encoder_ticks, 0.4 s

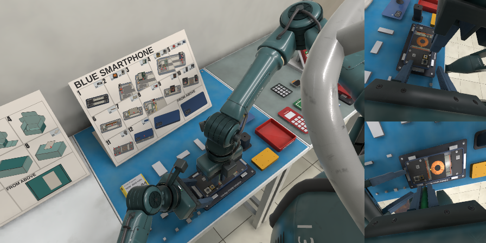R joints 95 35 -117 124 -100 68 -76, 336 -119 885, 0 0 -100, -25 -97 0, 12. L joints 42 24 -66 99 80 -62 -48, 361 -69 854, -18 -70 -69, -97 25 0, 60. Torso joints 420. Base. Camera 151 191 1525, 46 -48 -75, -77 -64 -7
3131,2452,718,3456,908,2822,1179,12,2524,2318,1294,3170,2957,1344,1502,60,420,0,0,2048

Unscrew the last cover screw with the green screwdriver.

3122,2448,708,3448,895,2812,1179,0,2518,2317,1291,3160,2956,1351,1491,60,427,0,0,2048
